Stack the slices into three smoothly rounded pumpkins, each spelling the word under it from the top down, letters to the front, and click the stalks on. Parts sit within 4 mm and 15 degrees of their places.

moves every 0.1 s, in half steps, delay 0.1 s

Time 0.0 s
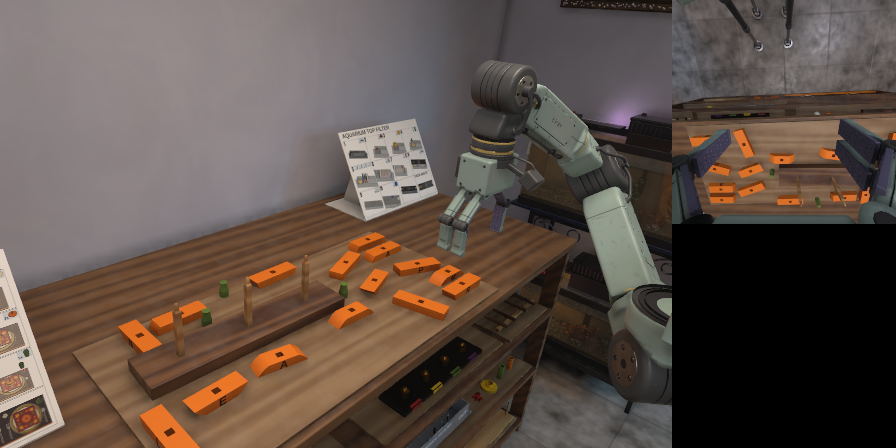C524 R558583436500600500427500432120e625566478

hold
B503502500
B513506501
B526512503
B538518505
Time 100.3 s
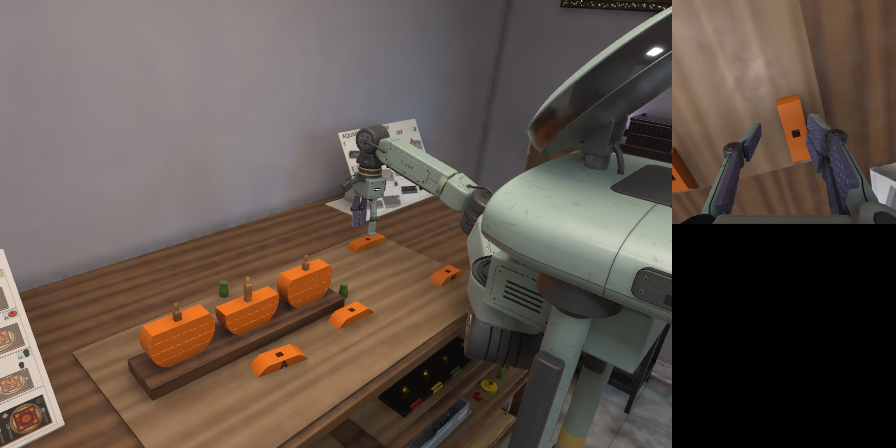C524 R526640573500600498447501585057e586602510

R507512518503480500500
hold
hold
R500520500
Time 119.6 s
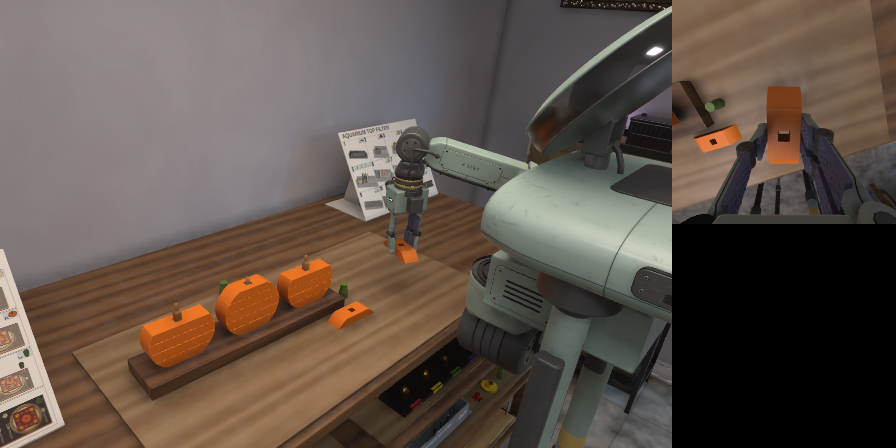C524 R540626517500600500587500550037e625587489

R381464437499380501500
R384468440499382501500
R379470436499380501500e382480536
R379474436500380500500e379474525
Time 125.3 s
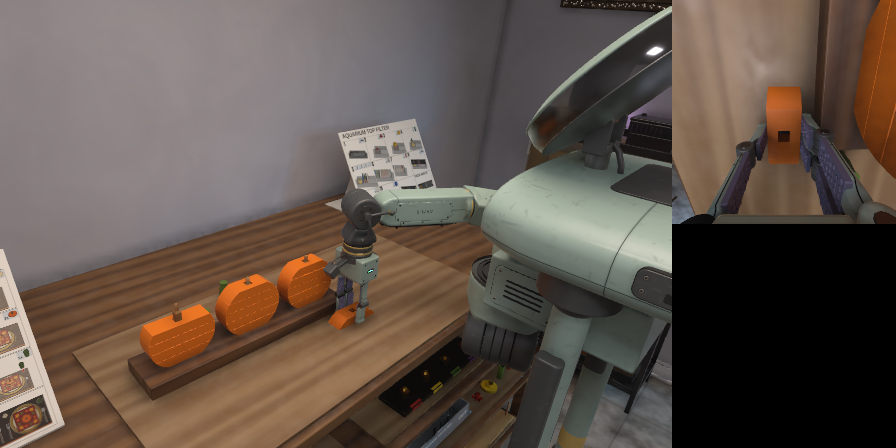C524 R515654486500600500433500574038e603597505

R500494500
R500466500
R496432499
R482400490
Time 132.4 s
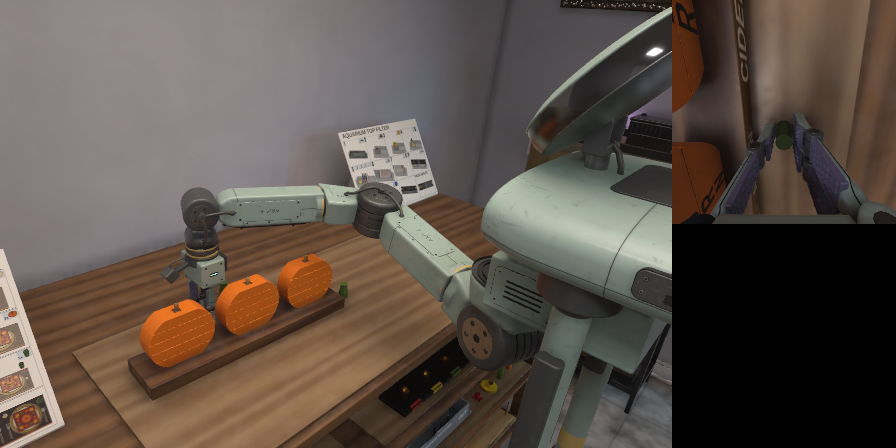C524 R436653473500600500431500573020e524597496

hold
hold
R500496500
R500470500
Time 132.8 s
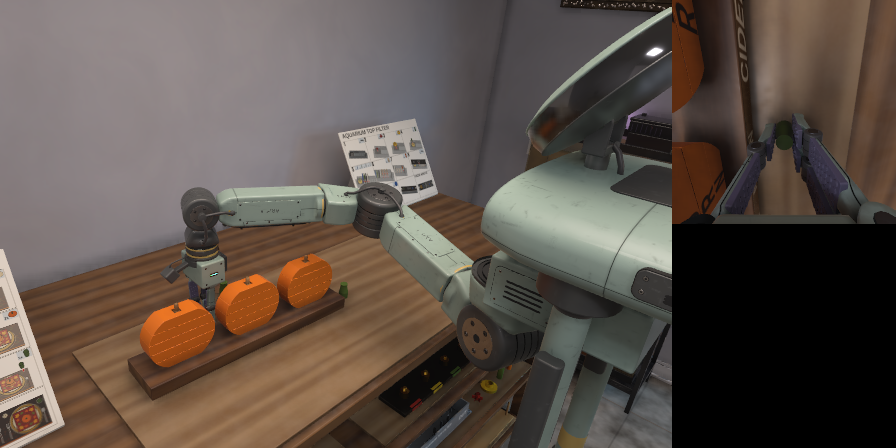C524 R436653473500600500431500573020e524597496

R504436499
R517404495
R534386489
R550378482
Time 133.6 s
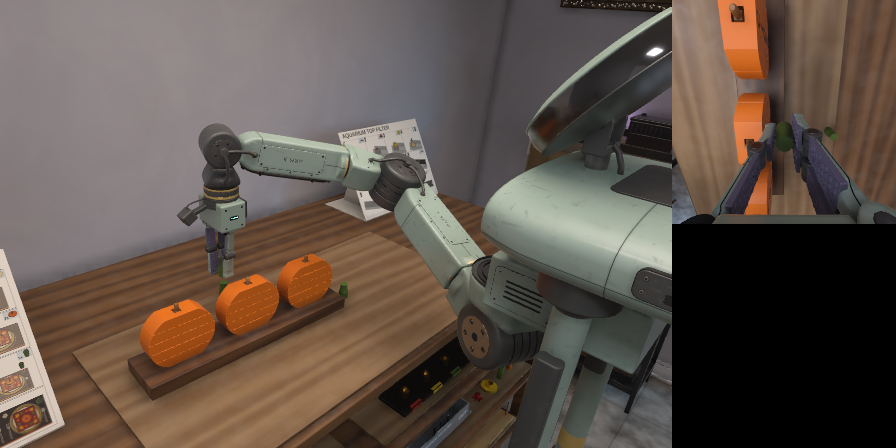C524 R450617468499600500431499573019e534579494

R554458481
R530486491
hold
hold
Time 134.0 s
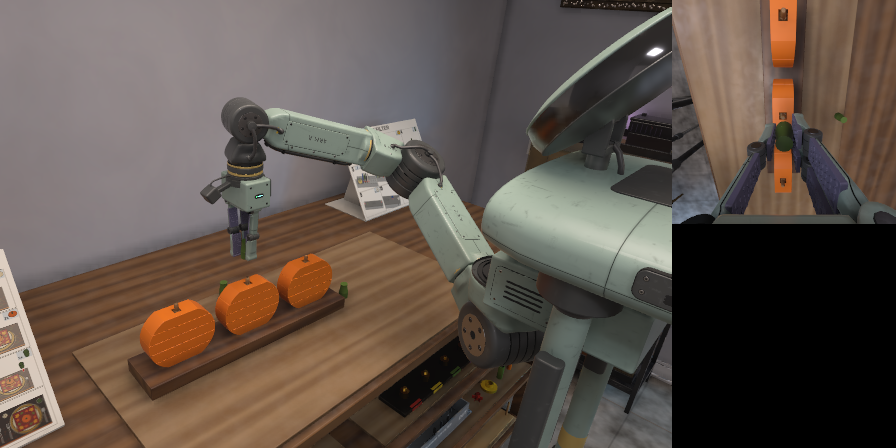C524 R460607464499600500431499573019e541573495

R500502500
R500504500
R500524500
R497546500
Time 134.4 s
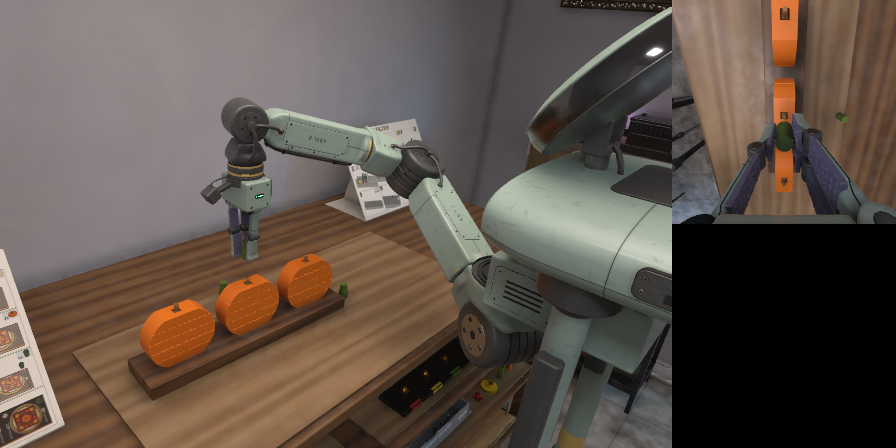C524 R460607464500600500431500573019e541573495

R497550500
R500540500
R501528499
R500522500
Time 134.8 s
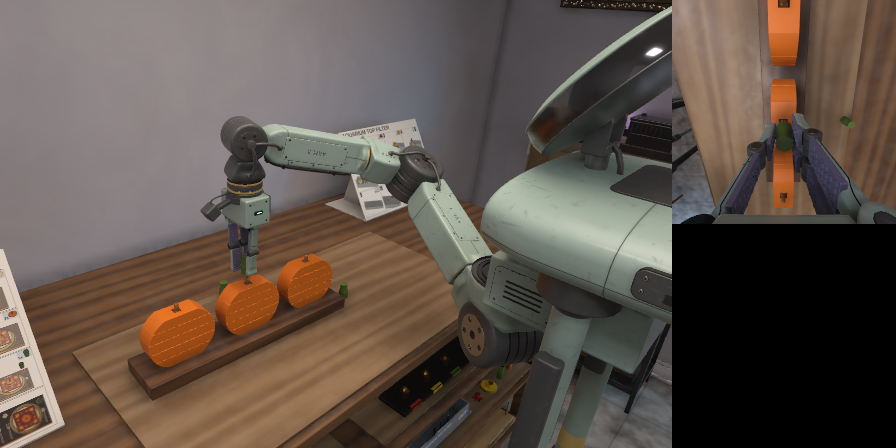C524 R460615464500600500431500573019e541577497

R500512500
R500504500
hold
hold
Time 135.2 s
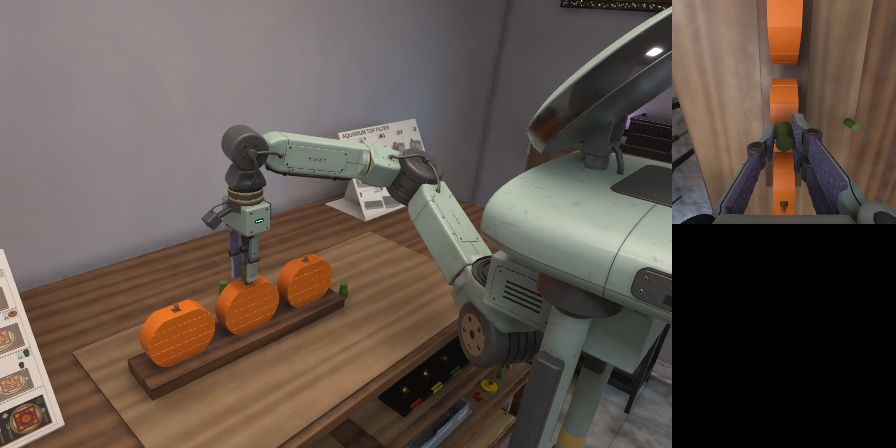C524 R460619464500600500431500573019e542578498

R500506500
R500512500
R500516500
R500514500
R500514500
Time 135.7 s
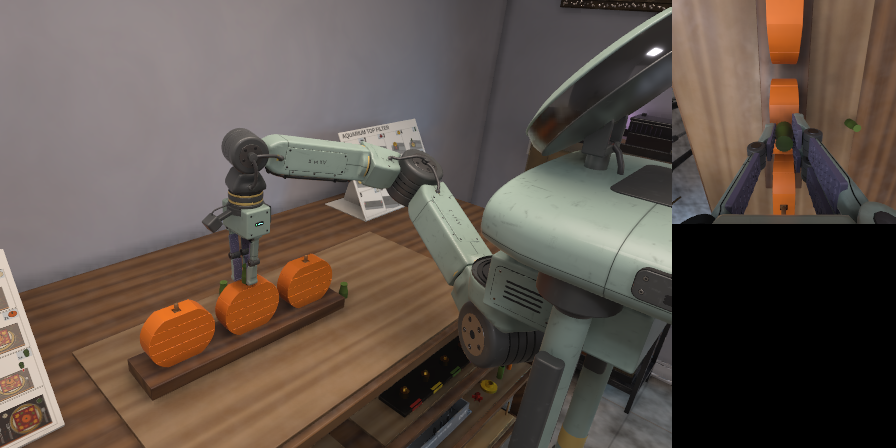C524 R460621464500600500431500573019e542579498

R499514499
R499516499
hold
hold
R499506499
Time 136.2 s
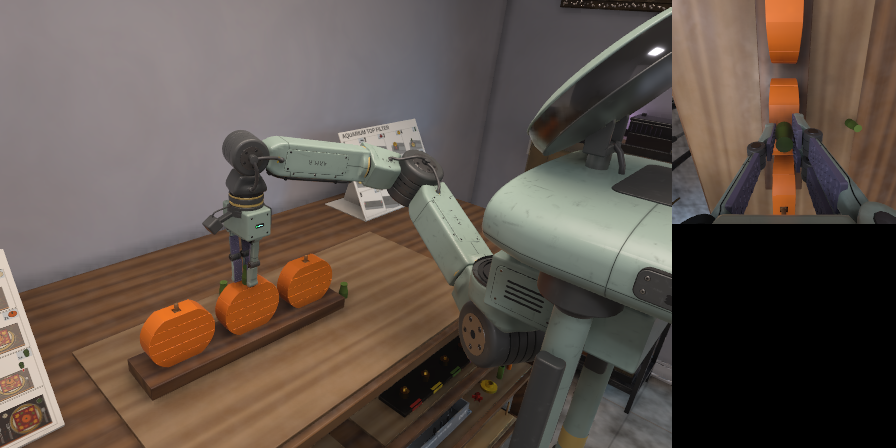C524 R460621464499600500431499573020e542579498

R499498499
R499496499
hold
hold
R499496499500500500522
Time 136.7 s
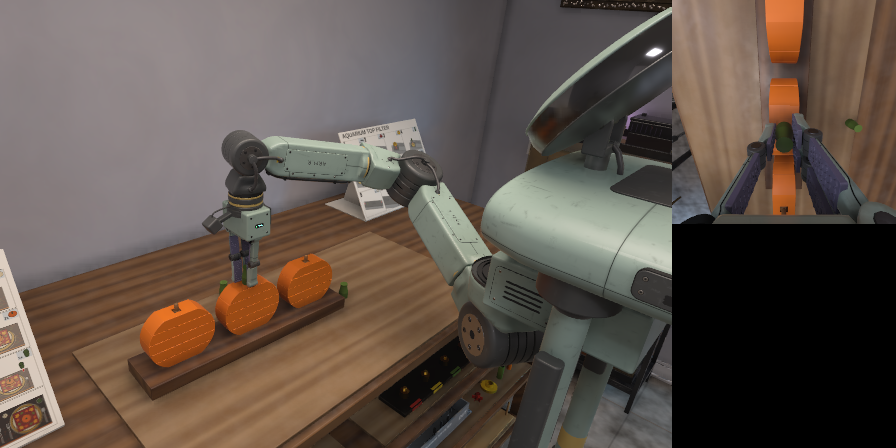C524 R460621464500600500431500573019e542579498

hold
hold
hold
hold
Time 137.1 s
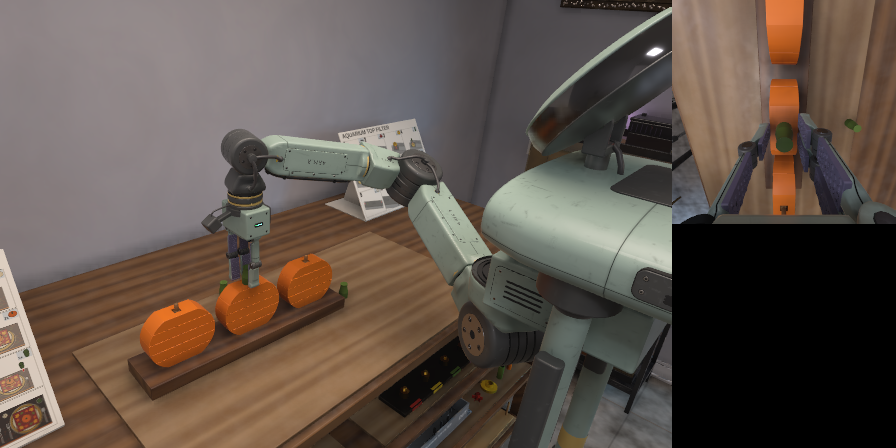C524 R460621464500600500431500573039e542579498

hold
R500484500
R500454500
R520436517
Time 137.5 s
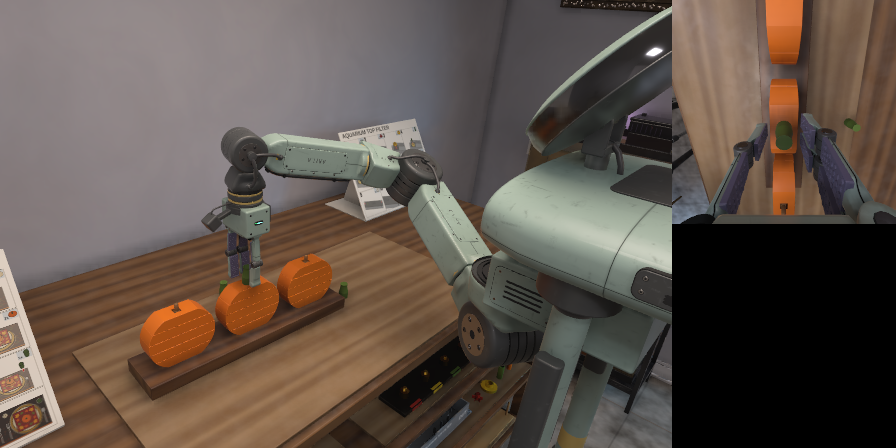C524 R460620464500600500431500573042e541578498

R554438548
R585458576
R600474589
R600492589
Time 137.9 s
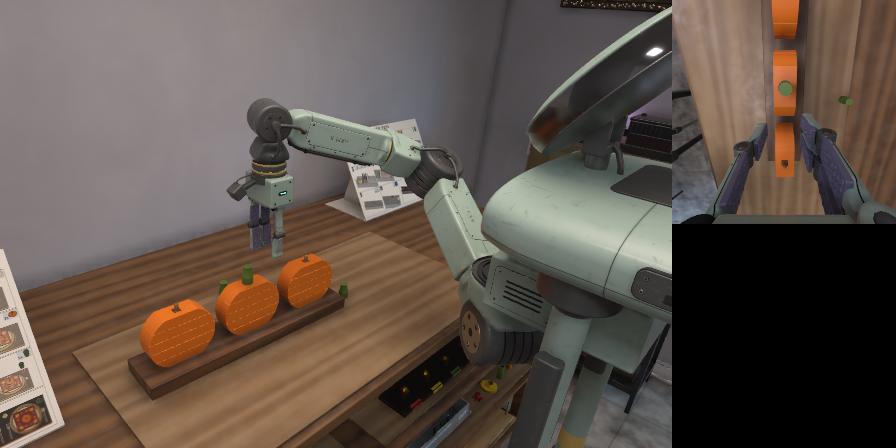C524 R472607475499600500431499573042e552575499

R600504589
R600518589
R599532588e609530512
R593554582e609524500
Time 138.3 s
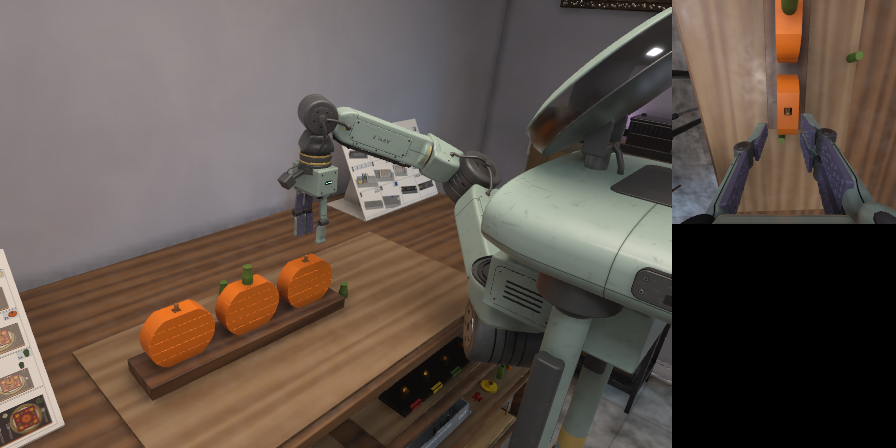C524 R493609493499600500431499573042e574580504

R580574571e596534499
R563598556e578544500
R540616536e562530495
R522614520e540526498
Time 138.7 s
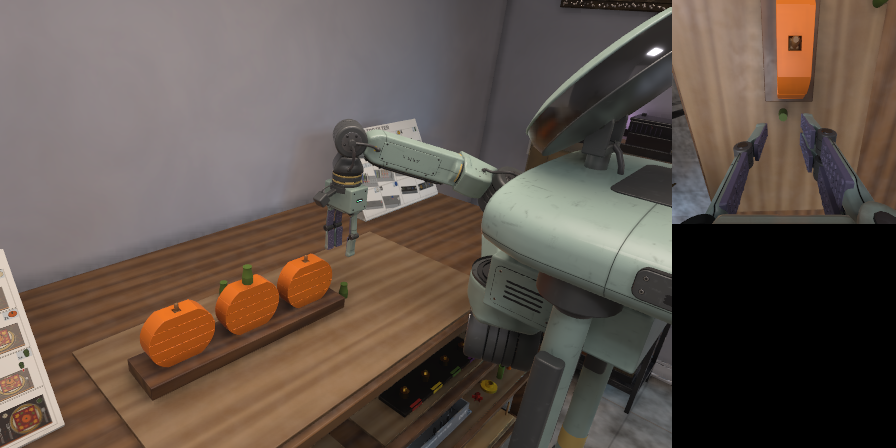C524 R508626506500600500431500573042e594587505

R508590506e520528503
R500558500
R499528499
R500504500500500500500
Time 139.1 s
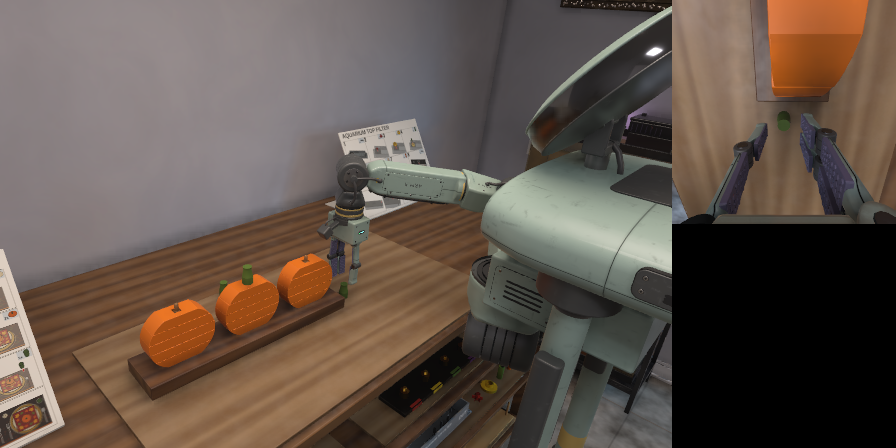C524 R510642507500600500431500573042e599593505

hold
hold
hold
R500522500
R500544500
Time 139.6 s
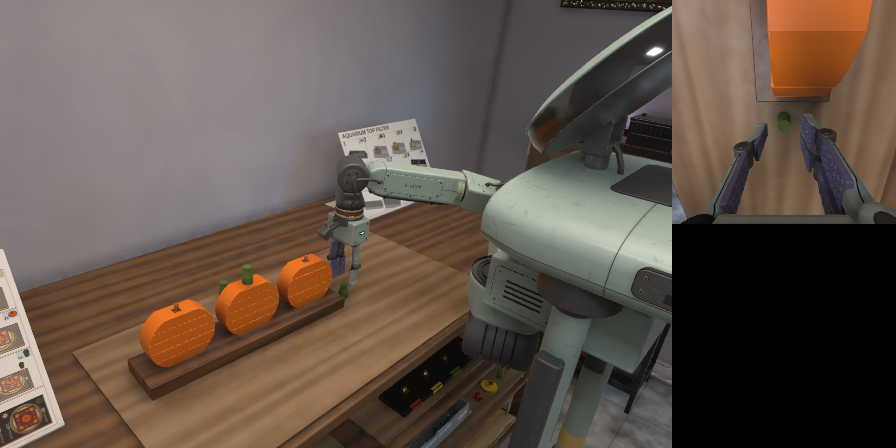C524 R510642507500600500431500573042e599593505

R500552500
R500546500
R500528500
hold
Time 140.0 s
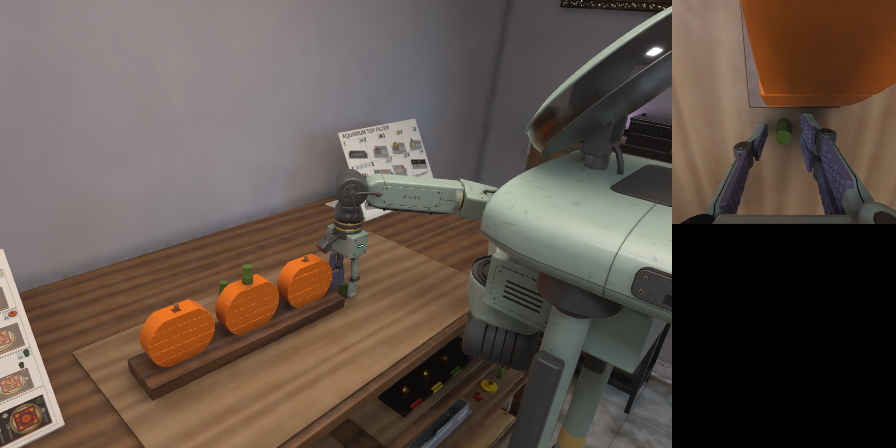C524 R510650507500600500431500573042e600597506

hold
hold
R500480500
R500458500
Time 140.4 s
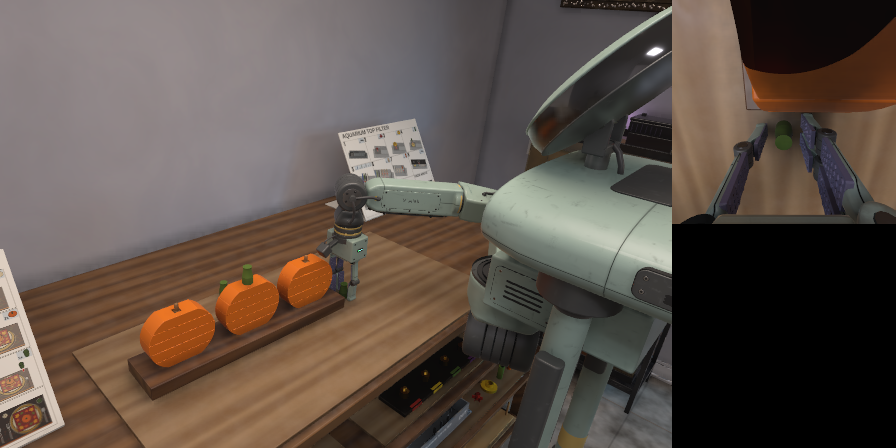C524 R510653507500600500431500573042e600598506

R500446500
R500452500
R500470500
hold
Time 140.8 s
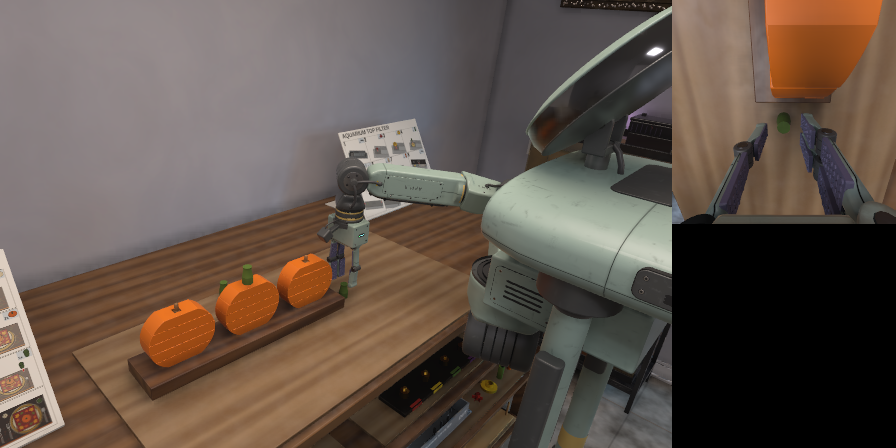C524 R510643507500600500431500573042e600594505

hold
hold
R500524500
R500544500
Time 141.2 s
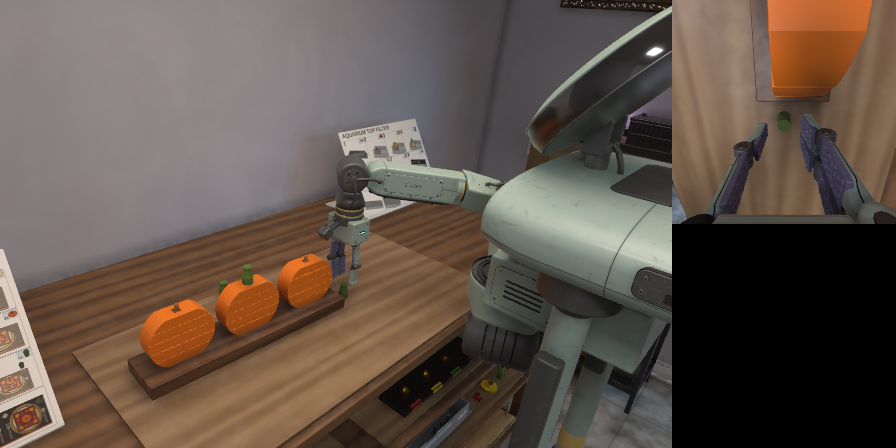C524 R510642507500600500431500573042e600593505

R500554500
R500546500
R500528500
hold
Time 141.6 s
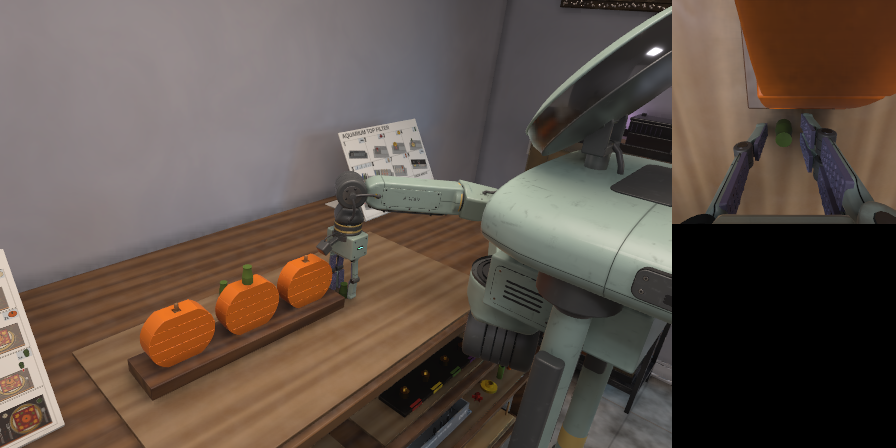C524 R510652507500600500431500573042e600597506

hold
hold
R500480500
R500460500
R500446500
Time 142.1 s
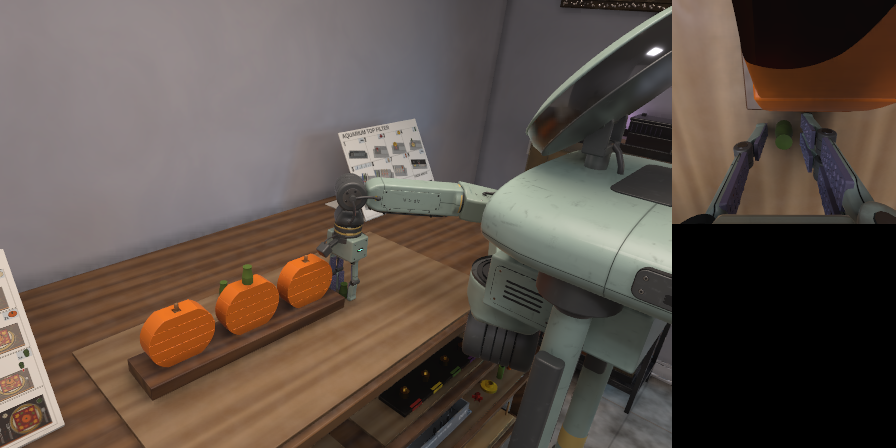C524 R510652507500600500431500573042e600597506

R500452500
R500470500
hold
R500498500
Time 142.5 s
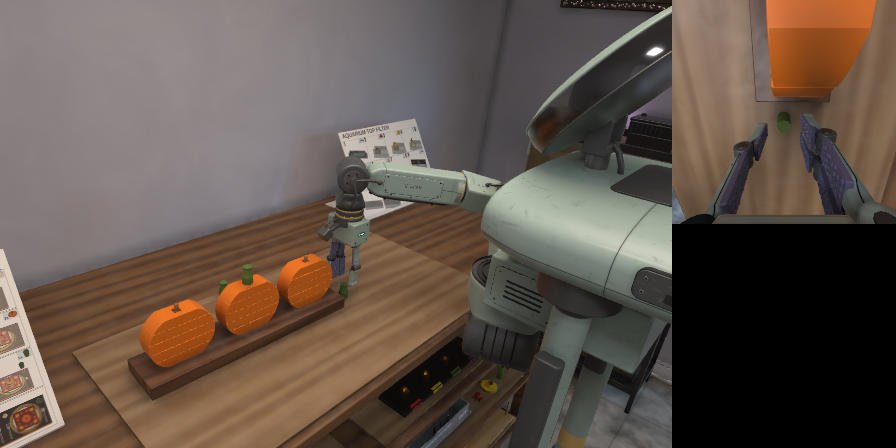C524 R510643507500600500431500573042e600593505

hold
R500504500
R500522500
R500542500
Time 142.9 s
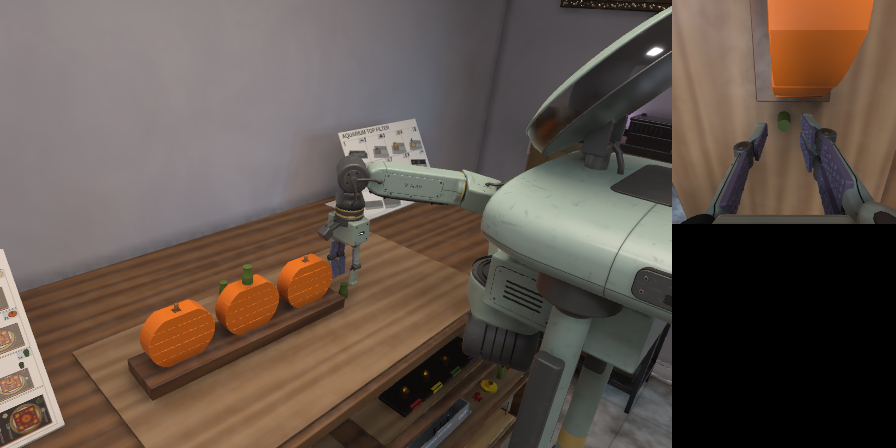C524 R510643507500600500431500573042e600593505

R500552500
R500548500
R500528500
R500510500
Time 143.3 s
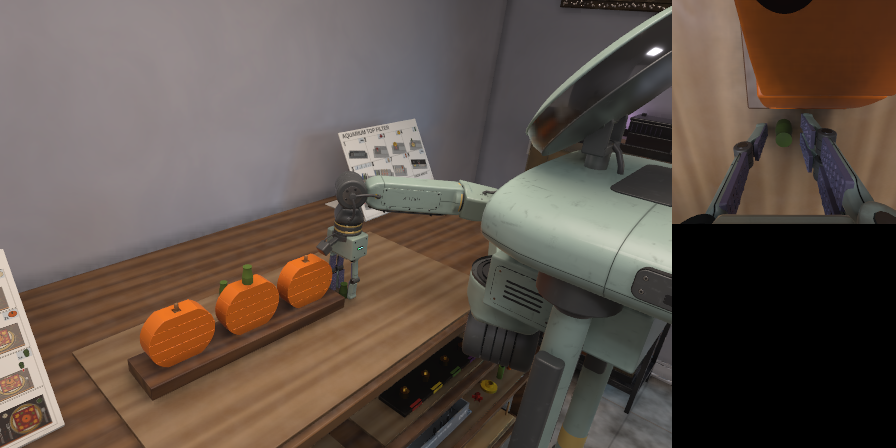C524 R510653507500600500431500573042e600597506

hold
hold
R500480500
R500458500
R500446500
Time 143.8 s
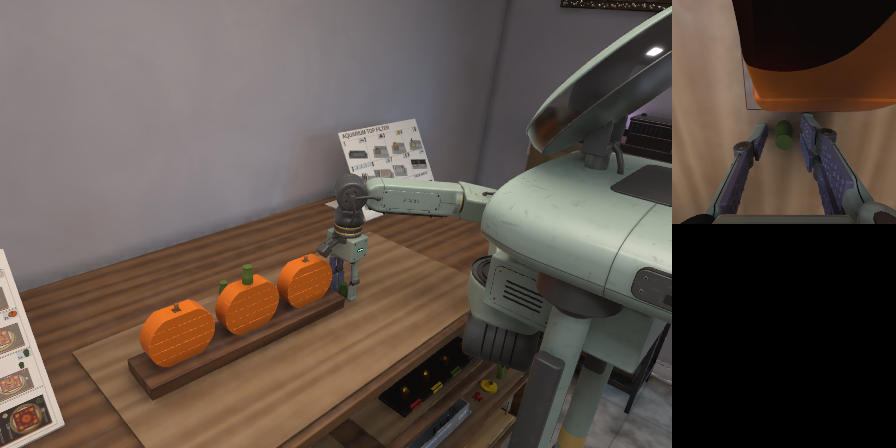C524 R510652507500600500431500573042e600597506

R500452500
R500470500
R500488500
hold
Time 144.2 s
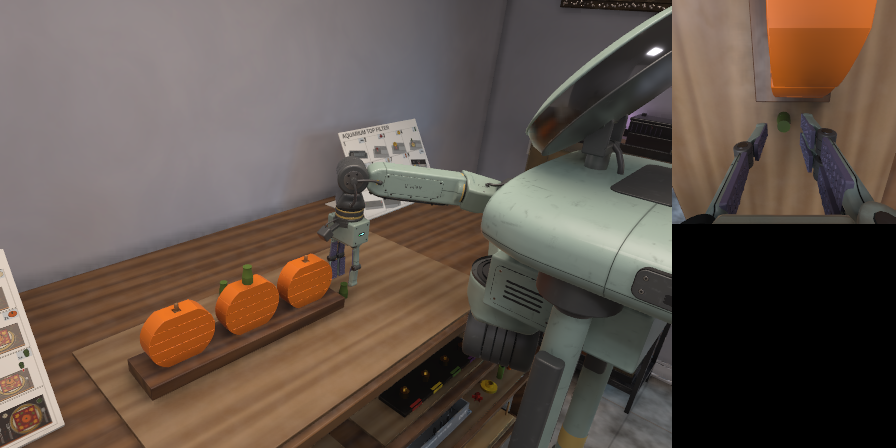C524 R510643507500600500431500573042e600593505

hold
R500522500
R500544500
R500554500
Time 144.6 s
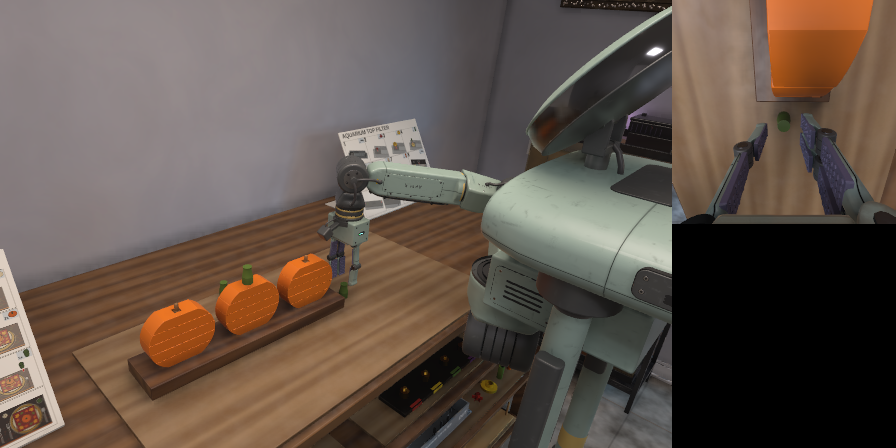C524 R510643507500600500431500573042e600593505

R500546500
R500528500
hold
hold
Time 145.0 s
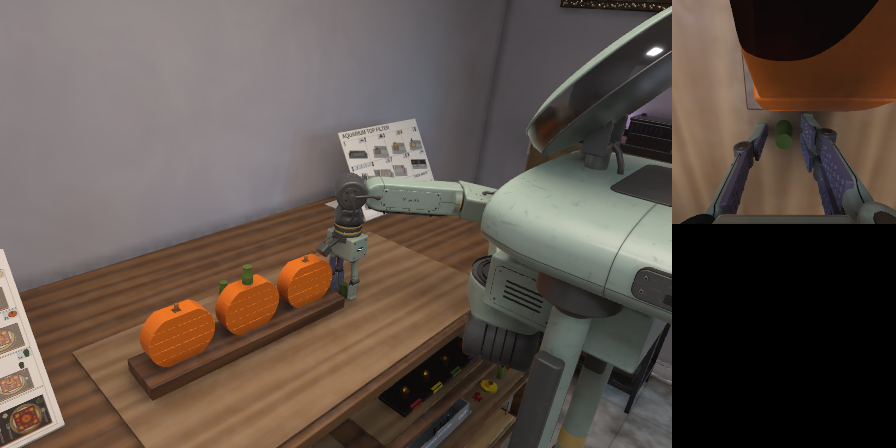C524 R510652507500600500431500573042e600598506

hold
R500480500
R500458500
R500448500
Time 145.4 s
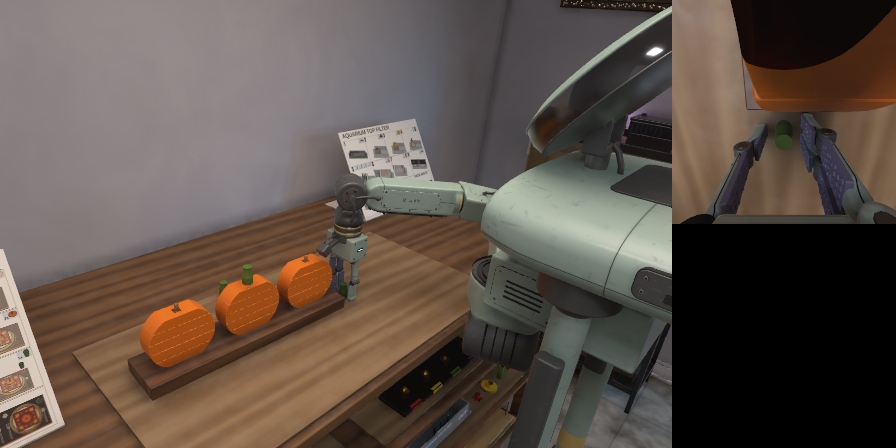C524 R510653507500600500431500573042e600597506

R500452500
R500468500
hold
hold
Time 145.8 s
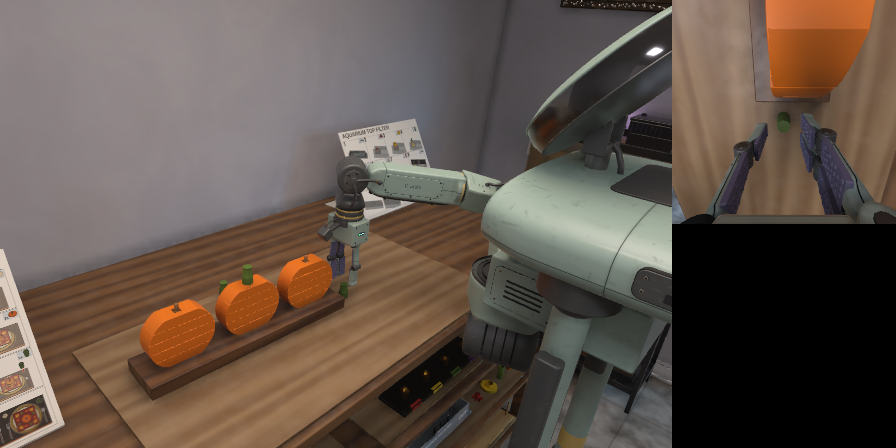C524 R510643507500600500431500573042e600593505

hold
hold
R500498500500526500493
R500496500500554500500
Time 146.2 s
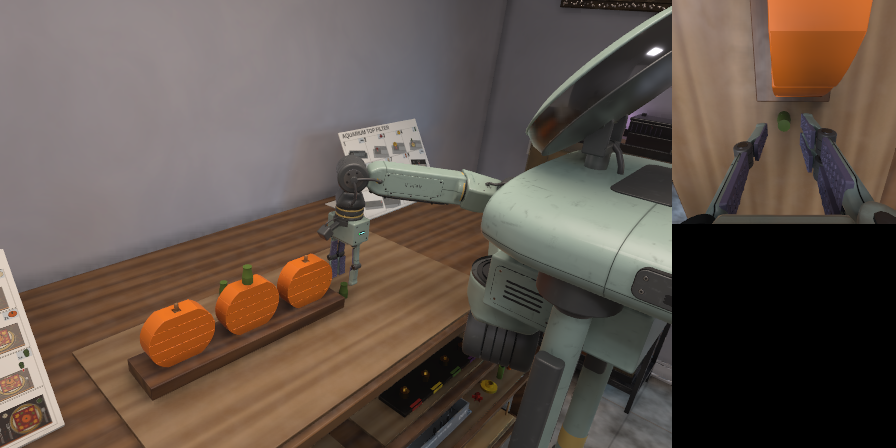C524 R510642507500600500431500573042e600593505

R501492501500584500500
R501492501500602500500
R501494501500614500500
R501496501500614500500e500486494
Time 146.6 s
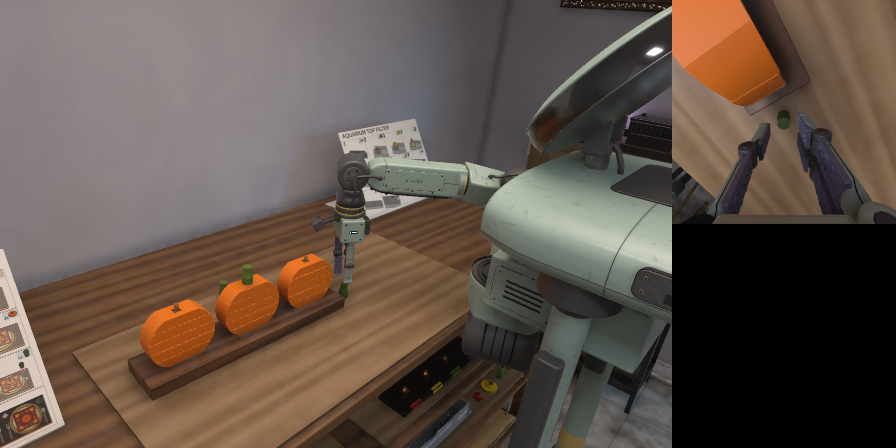C524 R510641507500600500477500597035e600587503

R501500501500614500500e501498499
R500506500500608500500e501518507
R500518500500584500500e501518507
R500530500500554500500e503516506
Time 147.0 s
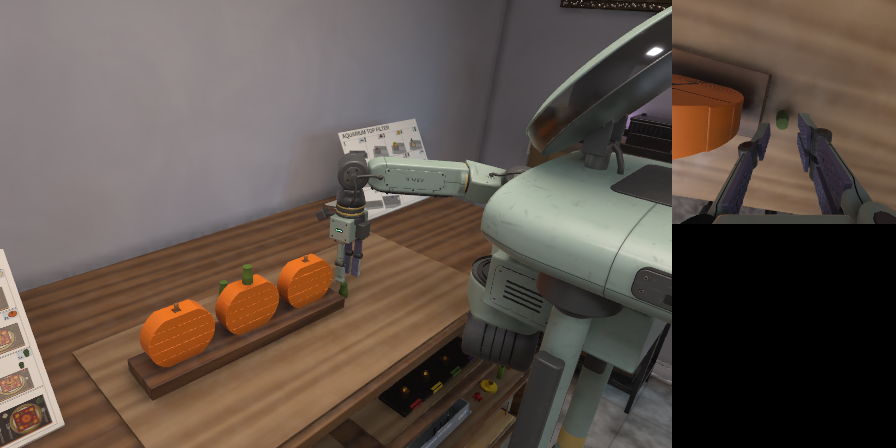C524 R510641508500600500559500580035e600585502

R500538500500528500500
R500540500
R500538500
R500536500
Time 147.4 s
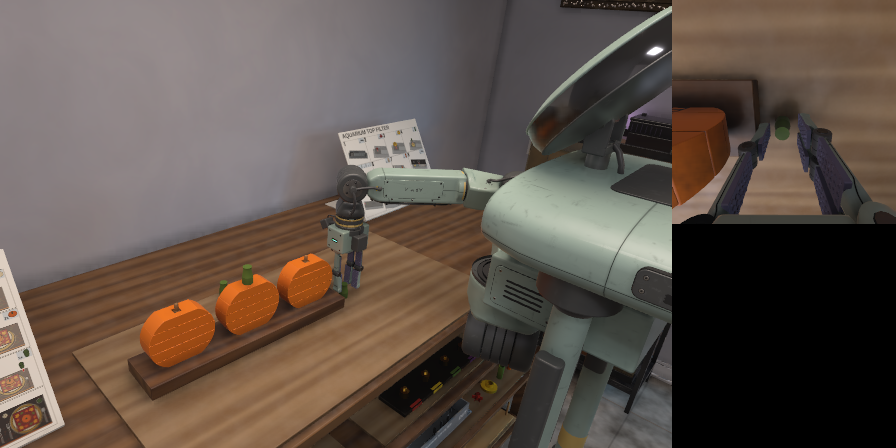C524 R510649508500600500573500568035e601589503

R500522500
hold
hold
hold
hold
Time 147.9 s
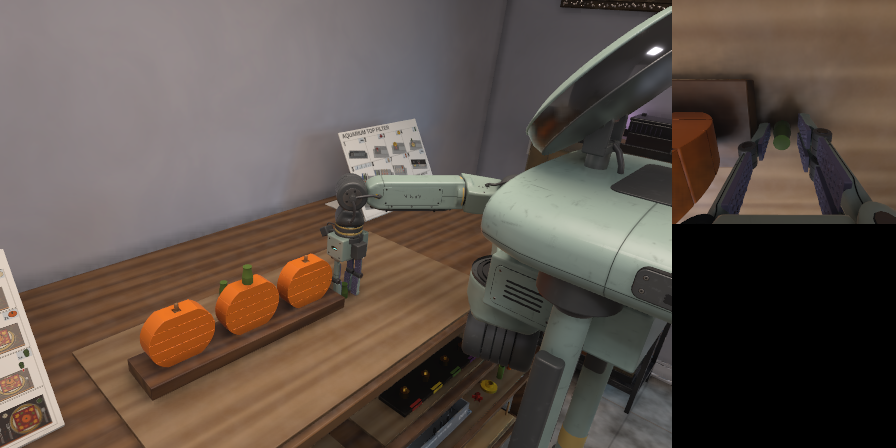C524 R510653508500600500573500569035e601591504

R500500500500500500476
hold
hold
hold
hold
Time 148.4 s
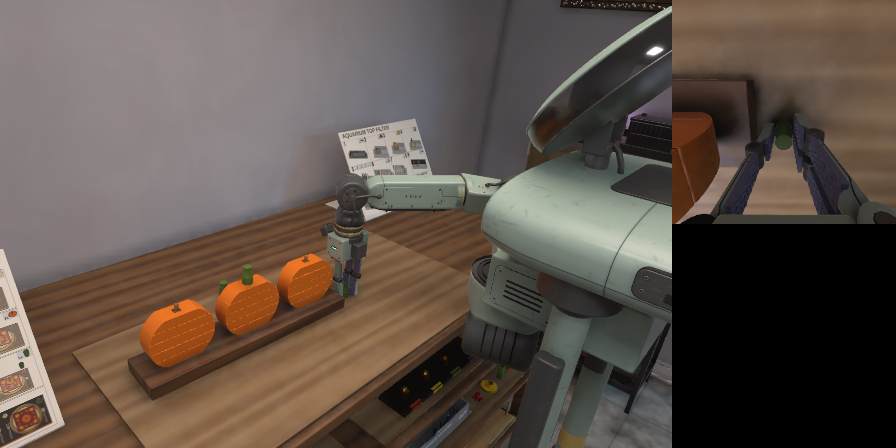C524 R510653508500600500573500569021e601591504

hold
hold
hold
R500486500
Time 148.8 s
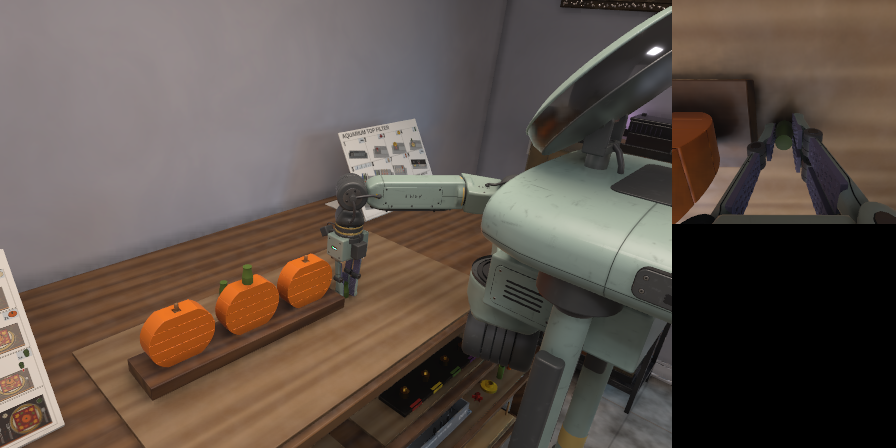C524 R510653508500600500573500569020e601591504

R500460500
R499428499
R494402497
R487386490
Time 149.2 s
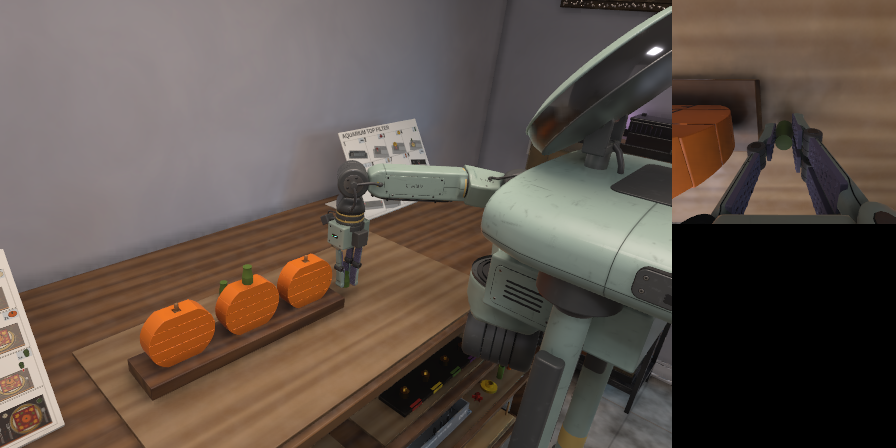C524 R510645508500600500573500569019e601587503

R475384480
R459388470e449456494
R447394460e431476506
R437410450e421476504
